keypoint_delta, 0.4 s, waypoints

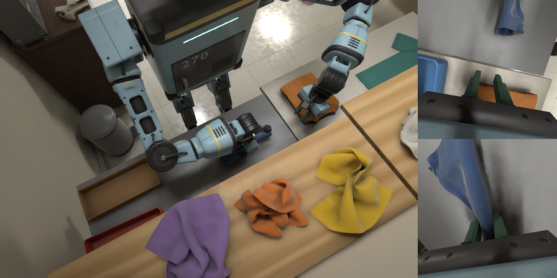R 87 1020 370, 0 100 -1, 47 -1 -88, 22. L 312 939 471, -24 97 -11, -47 -1 88, 28. Base. Camera 1045, -5 93 37, 100 6 0

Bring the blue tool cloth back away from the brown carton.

R500500500493500513507500487 L500500500 B500500500
